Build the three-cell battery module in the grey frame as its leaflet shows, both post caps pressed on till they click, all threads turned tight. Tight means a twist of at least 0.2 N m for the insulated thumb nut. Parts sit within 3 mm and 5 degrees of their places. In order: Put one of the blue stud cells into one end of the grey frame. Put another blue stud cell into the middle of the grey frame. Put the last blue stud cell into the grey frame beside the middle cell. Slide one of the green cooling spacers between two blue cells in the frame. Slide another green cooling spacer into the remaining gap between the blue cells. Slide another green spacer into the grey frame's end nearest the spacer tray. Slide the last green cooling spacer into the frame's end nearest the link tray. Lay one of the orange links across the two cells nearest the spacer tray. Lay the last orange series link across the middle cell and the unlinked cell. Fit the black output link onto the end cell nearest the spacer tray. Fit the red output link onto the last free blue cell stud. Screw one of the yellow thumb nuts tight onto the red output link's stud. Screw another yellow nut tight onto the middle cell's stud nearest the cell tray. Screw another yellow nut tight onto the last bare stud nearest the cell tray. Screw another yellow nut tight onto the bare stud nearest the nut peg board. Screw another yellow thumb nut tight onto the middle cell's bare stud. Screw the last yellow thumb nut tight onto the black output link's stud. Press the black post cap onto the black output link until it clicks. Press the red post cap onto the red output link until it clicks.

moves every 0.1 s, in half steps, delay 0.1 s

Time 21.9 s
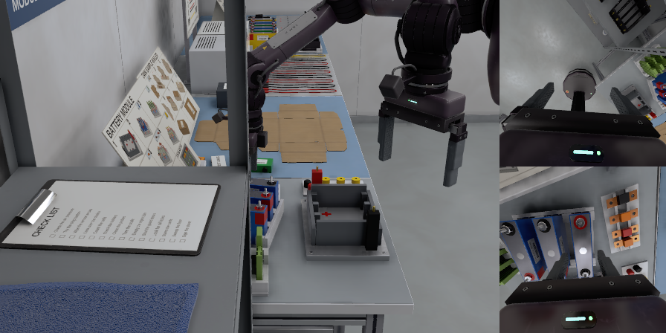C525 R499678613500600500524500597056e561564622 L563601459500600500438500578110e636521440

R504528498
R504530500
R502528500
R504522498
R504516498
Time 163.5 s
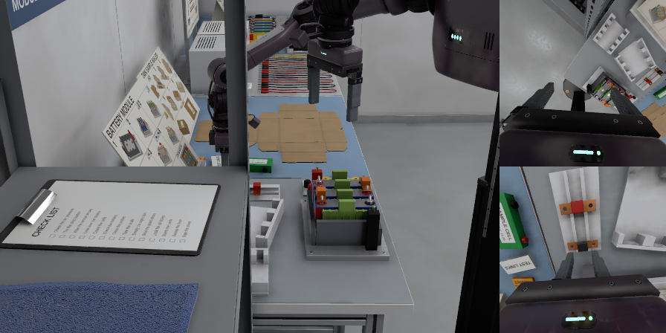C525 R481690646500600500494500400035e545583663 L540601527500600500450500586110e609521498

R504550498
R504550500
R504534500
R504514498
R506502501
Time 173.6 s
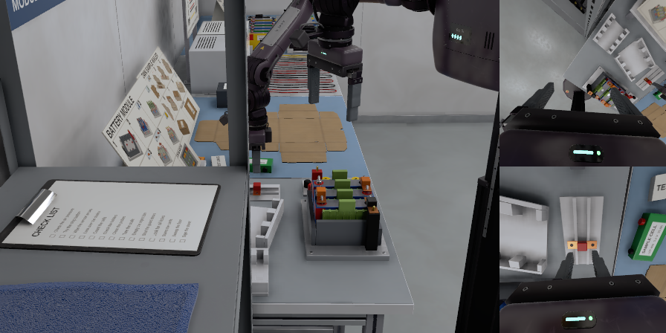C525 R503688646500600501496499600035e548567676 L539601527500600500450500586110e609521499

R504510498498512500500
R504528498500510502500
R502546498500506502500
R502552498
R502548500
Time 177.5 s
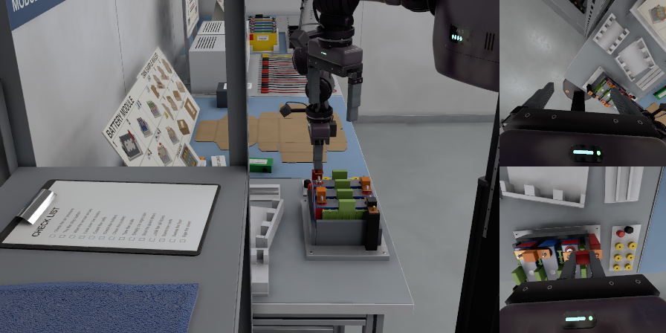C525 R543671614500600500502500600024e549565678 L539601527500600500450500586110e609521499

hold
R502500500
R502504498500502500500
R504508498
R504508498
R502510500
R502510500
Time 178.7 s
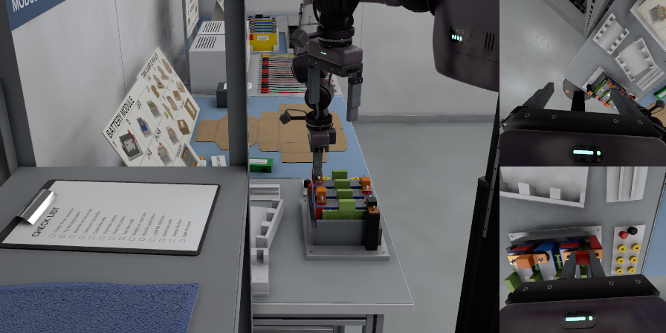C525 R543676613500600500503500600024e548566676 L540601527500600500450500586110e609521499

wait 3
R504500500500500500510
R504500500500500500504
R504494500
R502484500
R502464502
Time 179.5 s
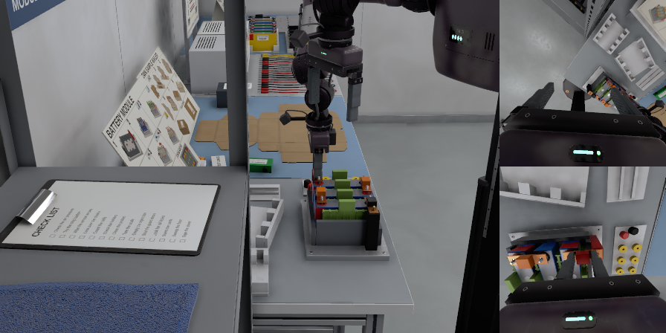C525 R543677613500600500503500600030e548566676 L539601527500600500450500586110e609521499

R504444500
R504442498
R502460498
R502480498
R502492500
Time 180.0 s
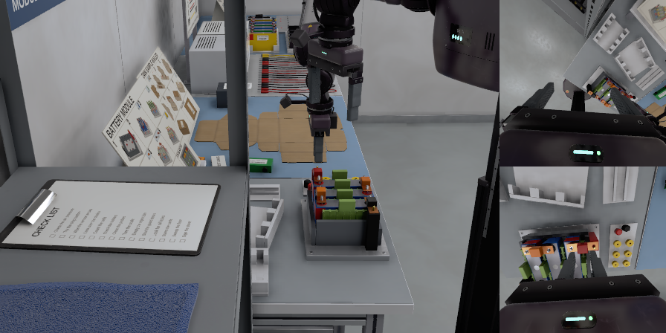C525 R543664614500600500503500600028e551563680 L540601527500600500450500586110e609521499

hold
hold
R504498498
B496501500
B483503501
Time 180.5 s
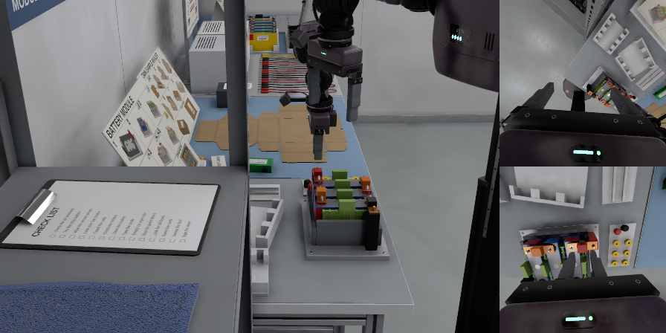C525 R543664614500600500503500600028e551563680 L539601527500600500450500586110e609521499

B468505502
B459506502
B458507501
B466506501
B482503501
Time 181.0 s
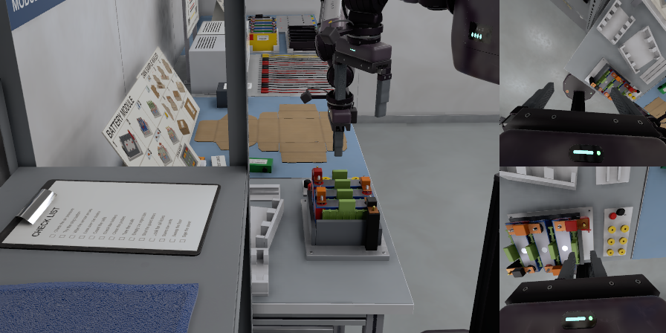C525 R563663620499600500502500600028e570563687 L560600534499600500449500586110e629521506

hold
hold
hold
hold
hold
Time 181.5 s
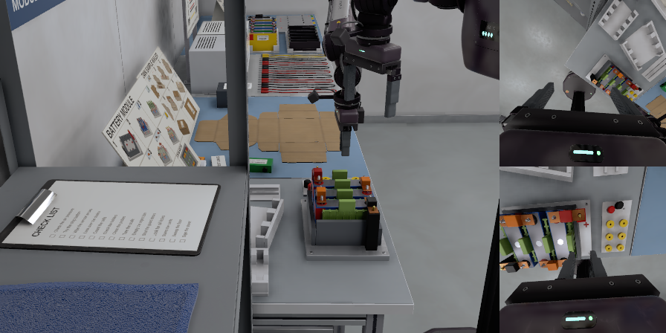C525 R561665620501600500502500600028e570563686 L557603533501600500449500586110e629521506

hold
hold
hold
hold
R500500500500496500500 L498502498
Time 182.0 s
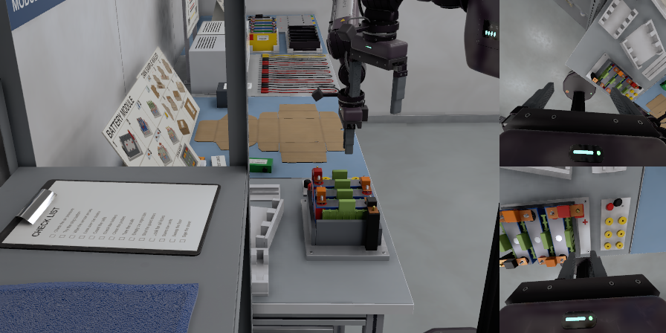C525 R563664621500600500502500600028e570563687 L560601534500600500449500586110e629521507

R509498507500488500500
R518496518500470500500
R521498530500450500506
R524506541500428500500
R528518547500414500500
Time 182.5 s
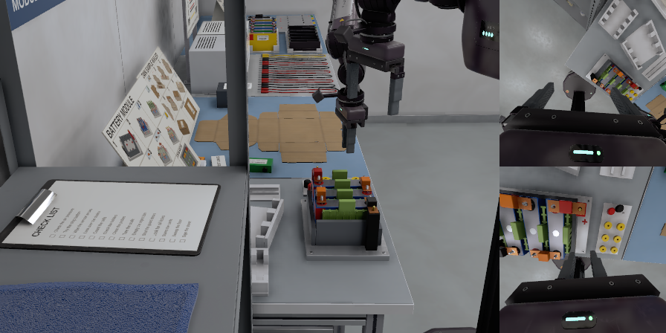C525 R566664626500600500472500596028e576563692 L560601534500600500449500586110e629521506

R529542551500406500500 L500500498
R529564551500404500500
R529576551500408500500
R528578547500416502500
R523566534498434502500
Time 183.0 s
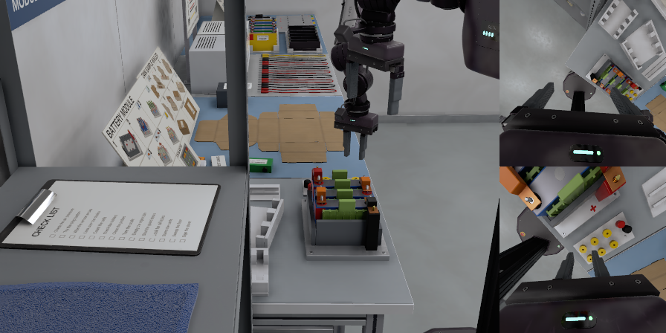C525 R573678638501600501412500547034e582564697 L560601534500600500449500586110e629521506

R514546521498456500500
R509524513500476500500
hold
R502500500500498500500
R502498498
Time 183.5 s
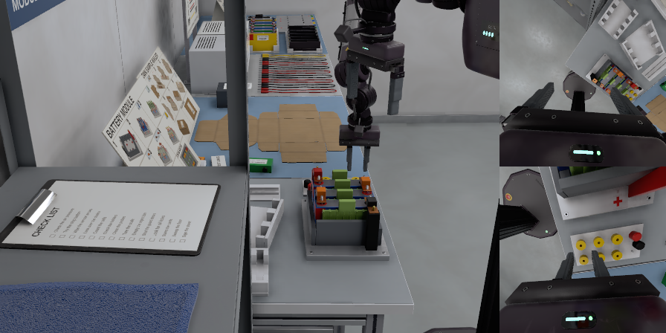C525 R576689644500600500401500512034e581565697 L560601534500600500449500586110e629521506

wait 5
R504498500
hold
hold
hold
R506504499
R510510497500500502500
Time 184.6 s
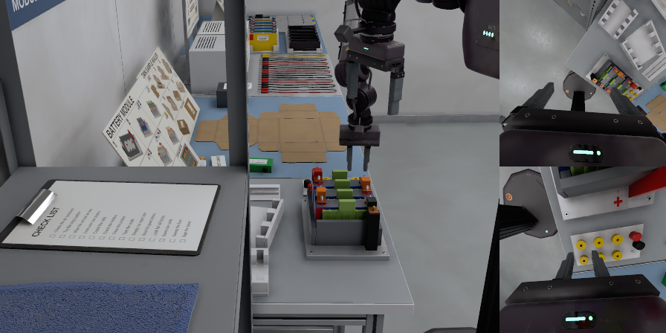C525 R576689644500600500401500512034e581565697 L560601534500600500449500586110e629521506

R508524497
R504540496
R504546498
R502544500
R502530500
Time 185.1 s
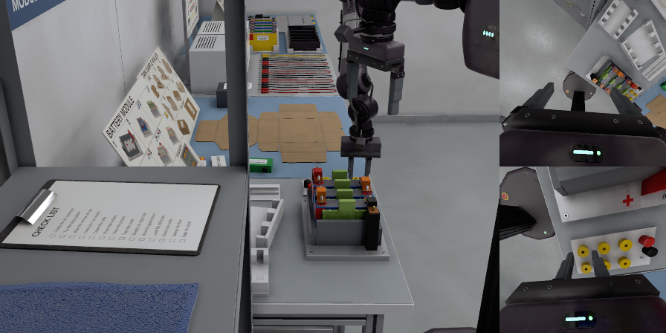C525 R577699644500600500401500512034e577570692 L560601534500600500449500586110e629521506

R504514498
R504504498
hold
R502498500
R502498500500500500481
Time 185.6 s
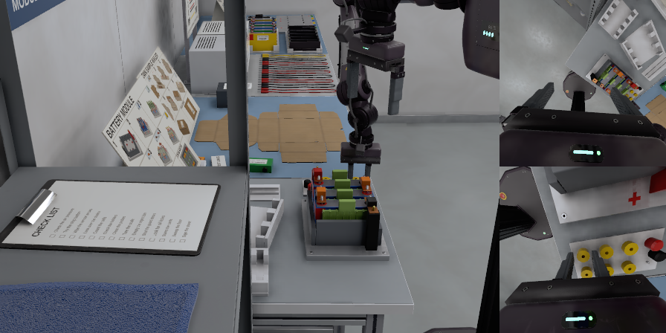C525 R577702644500600500401500512034e575572690 L560601534500600500449500586110e629521506

hold
hold
hold
hold
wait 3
R502494498
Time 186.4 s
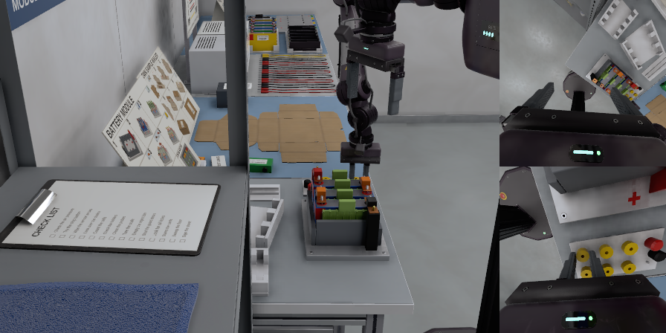C525 R577702644500600500401500512025e575572690 L560601534500600500449500586110e629521506

R502486498
R500466498500498500500
R495444493500494500500
R480420476500484500500
R466404456500470500500
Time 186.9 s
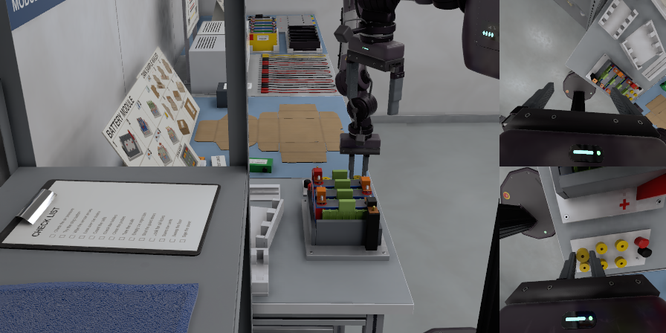C525 R576693642500600500400500508025e578569694 L560601534500600500449500586110e629521506

R446400436500454500500
R429404421502442500500
R420422410502436500500
R419444408502436500500
R424466414500438500500
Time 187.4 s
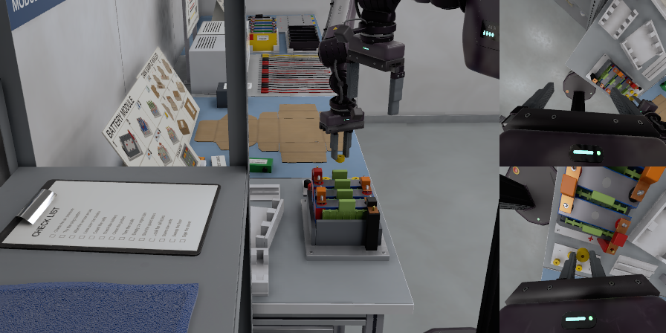C525 R555668620500600500411500454025e569565685 L560601534500600500449500586110e629521506

R435486425500446500500
R455504445500462502500
R475516465500476502500
R491514485500488500500
R500508496
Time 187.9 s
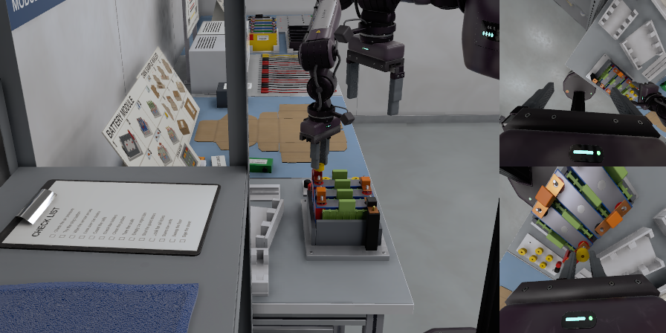C525 R543669607500600500431500427025e560567671 L560601534500600500449500586110e629521506

hold
R502500500
hold
hold
R504500498
R504504498
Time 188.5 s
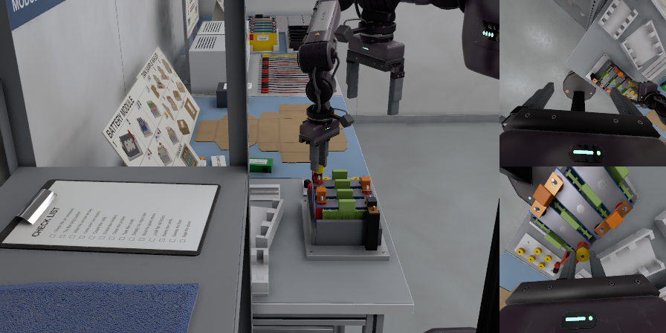C525 R543670607500600500431500427025e560567671 L560601534500600500449500586110e629521506

R504506498
R502506498
R502508500
R502508500
R504506500
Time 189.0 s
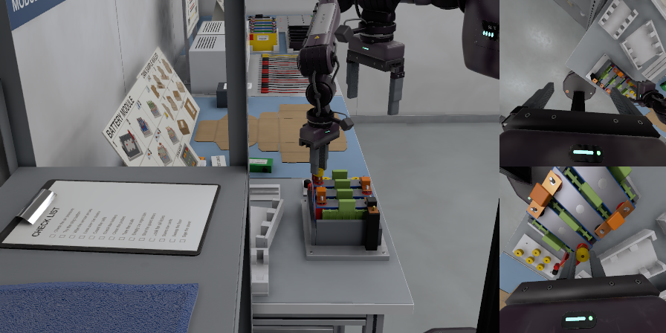C525 R543672606500600500431500427025e560568670 L560601534500600500449500586110e629521506

R502506500
R502504500
hold
hold
R502500500500548502500e498502496
R502500500500598502500
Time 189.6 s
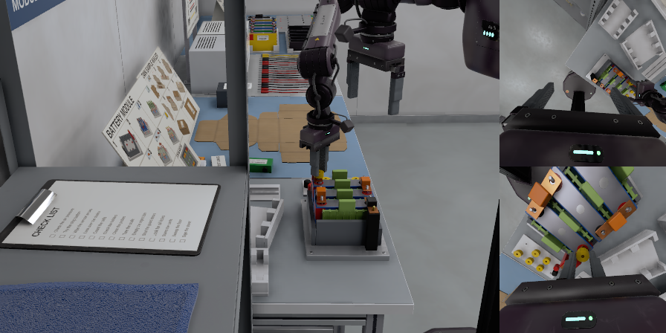C525 R544673607500600500431500427025e560568670 L560601534500600500449500586110e629521506

R502500500500614500500
R502500500500616500500
R504500500500618502500
R504500500500616502500e500508496
R504500498500616500500
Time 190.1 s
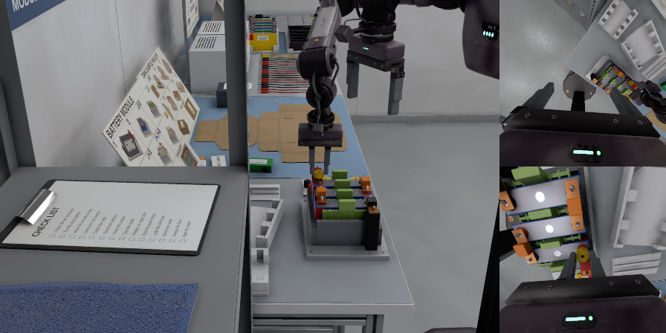C525 R544673607500600500402500522025e561571671 L560601534500600500449500586110e629521506

R504500498502616500500
R504500498500614500500
R504500498500614500500
R504500498500616500500
R504500498500616500500e499508494
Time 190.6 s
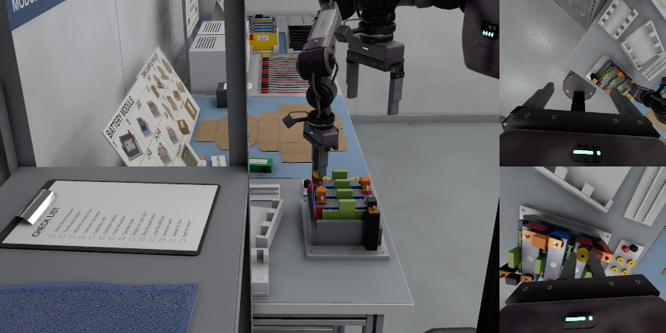C525 R544673607500600500476500597025e562574672 L560601534500600500449500586110e629521506

R504500498500614500500
R504500496500616500500
R504500496500616500500
R502500496500614500500
R502500496500614500500
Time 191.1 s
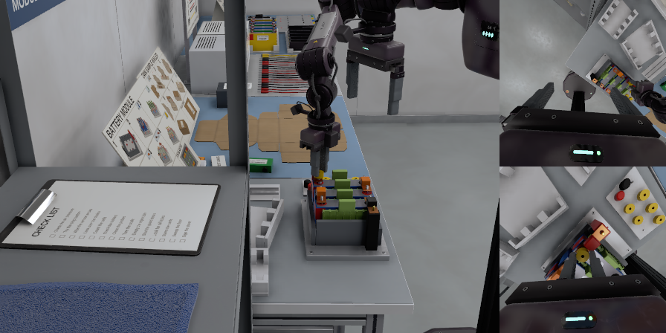C525 R544673606500600500577500564025e562577672 L560601534500600500449500586110e629521506

R502500498500616500500e500508496
R502500498500616500500
R502500498500616500500
R502500498498614500500
R502500498498610500510
